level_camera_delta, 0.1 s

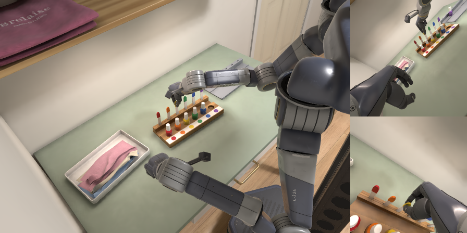R -61 792 884, -6 100 7, -54 -9 84, 0, tips 15 40 124, 16 54 125, 7 45 63, -11 43 56, -22 41 51. L -92 738 474, -4 100 8, 47 9 -88, 21, tips 15 -28 124, 23 -65 125, 6 -65 125, -10 -40 66, -21 -39 59. Base. Camera 895, -6 70 71, 100 8 0

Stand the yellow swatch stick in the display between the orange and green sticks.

R501503500t504520492i504481491m500500500r500500500l500500500 L500500500500500500501t500500500i500499500m500499500r500500500l501500499 B500500500
